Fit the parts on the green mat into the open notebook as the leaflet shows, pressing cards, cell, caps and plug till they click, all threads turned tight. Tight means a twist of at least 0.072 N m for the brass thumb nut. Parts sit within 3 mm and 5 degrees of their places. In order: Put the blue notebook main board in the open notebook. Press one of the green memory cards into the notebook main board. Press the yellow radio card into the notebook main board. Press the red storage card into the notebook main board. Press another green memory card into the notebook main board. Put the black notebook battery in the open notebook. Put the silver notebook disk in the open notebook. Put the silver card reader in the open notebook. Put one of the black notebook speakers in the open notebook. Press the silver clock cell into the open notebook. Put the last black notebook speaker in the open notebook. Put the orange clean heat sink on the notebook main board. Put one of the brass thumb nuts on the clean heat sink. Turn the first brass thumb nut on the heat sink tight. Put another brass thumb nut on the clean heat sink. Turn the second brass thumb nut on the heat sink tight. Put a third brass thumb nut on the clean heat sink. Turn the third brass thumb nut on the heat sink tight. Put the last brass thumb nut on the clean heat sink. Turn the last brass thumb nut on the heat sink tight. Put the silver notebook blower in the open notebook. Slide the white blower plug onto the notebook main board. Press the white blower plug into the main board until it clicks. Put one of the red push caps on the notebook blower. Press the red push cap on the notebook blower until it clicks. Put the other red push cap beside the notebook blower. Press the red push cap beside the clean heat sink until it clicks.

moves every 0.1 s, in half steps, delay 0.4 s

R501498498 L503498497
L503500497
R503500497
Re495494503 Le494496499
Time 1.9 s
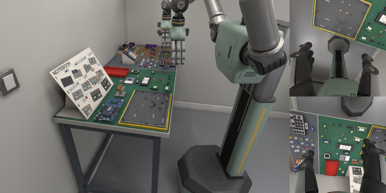C532 R536585573501600500504500400126t500425645i523574647m500574647r477574647e603501607 L538575472500600501496499600126t500576645i523426647m500426647r477426647e576495406

Re491490504 Le489490498
Re489486505 Le487488499
R502500500e489486505 Le487488499
Re489484507 Le485486497
Re487482507 Le485484497
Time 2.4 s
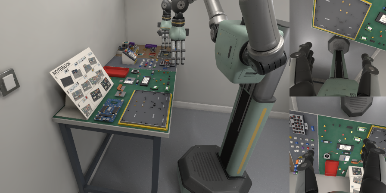C532 R536585573501600500504500400126t500425645i523574647m500574647r477574647e602500607 L538575472500600501496499600126t500576645i523426647m500426647r477426647e575494406

Re485480508 L501500498e483482498
Re483478508 Le481480498
Re481476509 Le481478498
Re481476507 Le479478499
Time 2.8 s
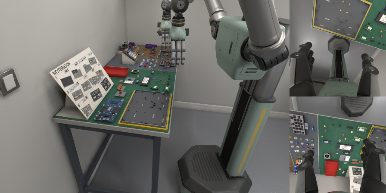C532 R536586573501600500504500400126t500425645i523574647m500574647r477574647e600497609 L538575472500600501496499600126t500576645i523426647m500426647r477426647e573490405

Re481474507 Le479478499
Re481474505 Le480478501
Re481474505 Le480478501
Re479474505 Le480478503
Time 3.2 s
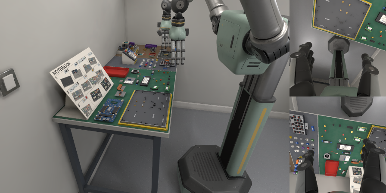C532 R536586573501600500504500400126t500425645i523574647m500574647r477574647e597491611 L538576472500600501496499600126t500576645i523426647m500426647r477426647e569485405

R501500498e478474503 Le480478503
Re478474503 Le480480503
Re478474503 Le480480503
Re478474503 Le481480505
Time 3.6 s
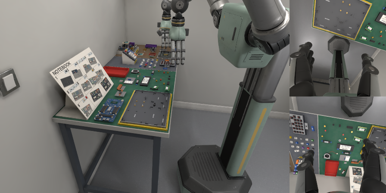C532 R536586573501600500504500400126t500425645i523574647m500574647r477574647e594486612 L538576472501600500496500600126t500576645i523426647m500426647r477426647e564480405

R502496500e478474501 Le482478504
Re478474501 Le482480504
Re478478501 Le482482504
Re482482500 L504498499e484486504
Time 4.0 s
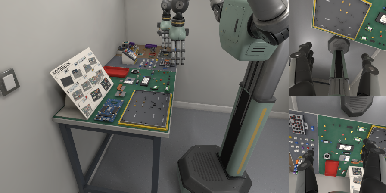C532 R536586573501600500504500400126t500425645i523574647m500574647r477574647e589480613 L538576472501600500496500600126t500576645i523426647m500426647r477426647e560475406

Re483484498 Le488490503
Re487488497 Le490490502
Re487490499 L503496497e494490501
R503496497 Le494494501
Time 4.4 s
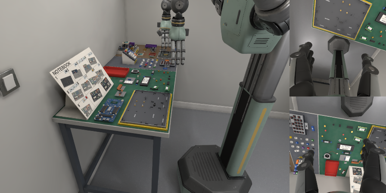C532 R536586573501600500504500400126t500425645i523574647m500574647r477574647e586475614 L538576472501600500496500600126t500576645i523426647m500426647r477426647e557471407

hold
hold
hold
hold
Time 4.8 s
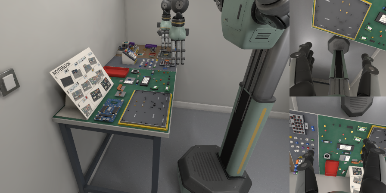C532 R536586573501600500504500400126t500425645i523574647m500574647r477574647e584473614 L538575472500600500496500600126t500576645i523426647m500426647r477426647e555469408

L504494472
L506490445
L508488422
L508486406e541494420
L509486399e550496416
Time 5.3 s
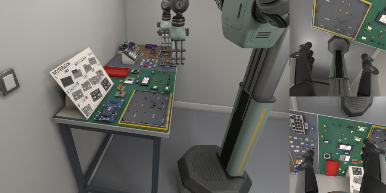C532 R536586573501600499504499400126t500425645i523574647m500574647r477574647e584473614 L538575471500600500496500600126t500576645i523426647m500426647r477426647e556469406

L509486399e555502419
L509486399
L509484401
L509484401
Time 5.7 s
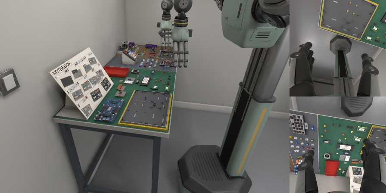C532 R536585573501600499504499400126t500425645i523574647m500574647r477574647e584472614 L540573454500600501496499600126t500576645i523426647m500426647r477426647e565468389

L509484401
L509486399e566522441
L509486399e566524447
L510484403e561528455
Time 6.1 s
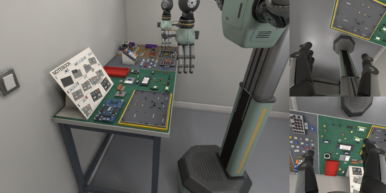C532 R536585573501600499504499400126t500425645i523574647m500574647r477574647e584472614 L542570432500600501496499600126t500576645i523426647m500426647r477426647e579472371

L509486409
L507488426
L506490447
L504494472
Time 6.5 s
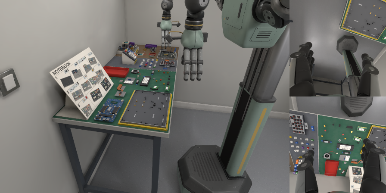C532 R536585573501600499504499400126t500425645i523574647m500574647r477574647e584472614 L544568410501600502497498600126t500576645i523426647m500426647r477426647e595478357

hold
hold
L502498501498498500500
L502498501
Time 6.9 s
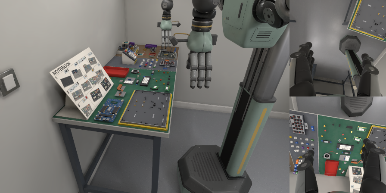C532 R536585573501600500504500400126t500425645i523574647m500574647r477574647e584472614 L545566396500600502497498600126t500576645i523426647m500426647r477426647e602484352

hold
hold
hold
hold
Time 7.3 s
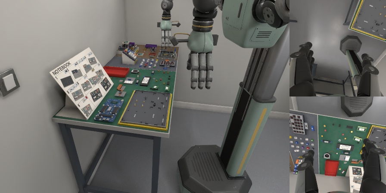C532 R536585573501600500504500400126t500425645i523574647m500574647r477574647e584472614 L545566396500600501496499600126t500576645i523426647m500426647r477426647e602484352

L504496501
hold
hold
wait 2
R503498503500502500500 L502498500
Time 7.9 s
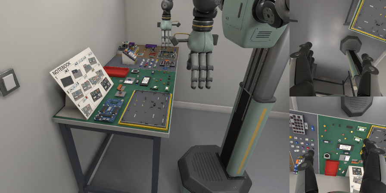C532 R536585573501600500504500400126t500425645i523574647m500574647r477574647e584472614 L545566396500600501496499600126t500576645i523426647m500426647r477426647e602484352

R502498510500504500500
R504498516499508502500
R503498520499512502500
R506498525496514501500
R507498529496516501500e525510517
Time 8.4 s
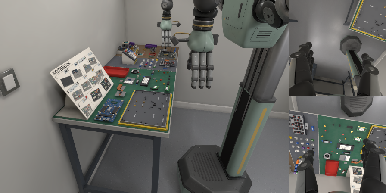C532 R536585574501600500502500400126t500425645i523574647m500574647r477574647e584473614 L545566396500600501496499600126t500576645i523426647m500426647r477426647e602484352

R507500531494520501500e529510518
R508502533494524501500e532518523
R512506534492524502500e535526525
R514512532490526500500
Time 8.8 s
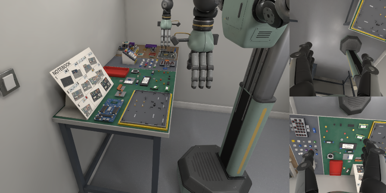C532 R536585579500600497492497400126t500425645i523574647m500574647r477574647e590475618 L545566396500600501496499600126t500576645i523426647m500426647r477426647e602484352

R517516527487526499500
R518520523487528497500
R518526516485528497500
R520530506483526496500
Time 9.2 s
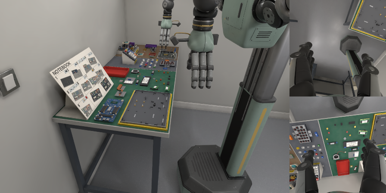C532 R538587585498600491473490404126t500425645i523574647m500574647r477574647e598481625 L545566396500600501496499600126t500576645i523426647m500426647r477426647e602484352

R519536493480526494500e528566522
R516540482480522492500e522576522
R515544468477520491500e510584514
R512544454477518491500e505586511
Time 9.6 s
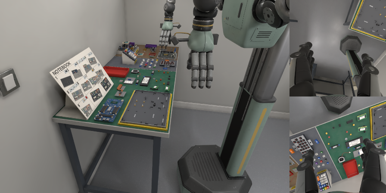C532 R542593589497598479454480414126t500425645i523574647m500574647r477574647e607492631 L545565396500600501496499600126t500576645i523426647m500426647r477426647e602484352

R508544438475514490500e495594505
R499542428475510490500e484594500
R490540416477506491500e469594491
R479532404478502493500e457590483
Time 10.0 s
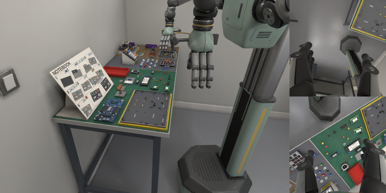C532 R544602581499593463439470427126t500425645i523574647m500574647r477574647e610510634 L545565396500600501496499600126t500576645i523426647m500426647r477426647e602484353

R476526399480500492500e447584476
R473520395484496493500e437572470
R472512390486492495500e425560462
R473506385489490496500e420552455
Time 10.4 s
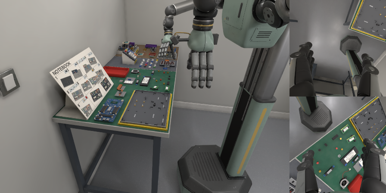C532 R542611563503584447433462436126t500425645i523574647m500574647r477574647e604529633 L545565396500600501496499600126t500576645i523426647m500426647r477426647e602484353

R475502387493486497500e414540448
R480498390496482499500e409524444
R484494397500482500500e408510440
R486492405504482501500e409498437
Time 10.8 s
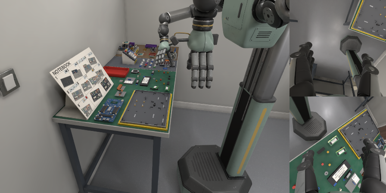C532 R535614539510578438434459437126t500425645i523574647m500574647r477574647e588543624 L545565396500600501496499600126t500576645i523426647m500426647r477426647e602484352

R489490412509480502500e412488432
R490488422511480504500e415476430
R489490435514482507500e422464430
R489490443516482508500e425456427
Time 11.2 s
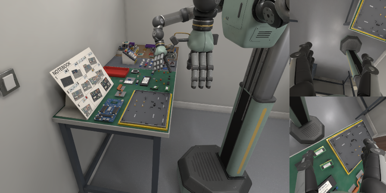C532 R531613516520578440444459428126t500425645i523574647m500574647r477574647e568546612 L545566396500600501496499600126t500576645i523426647m500426647r477426647e602484352

R487490454519482510500e433452427
R486490466521484511500e442446429
R484490475522486513500e451446431
R480490484522488513500e460444435
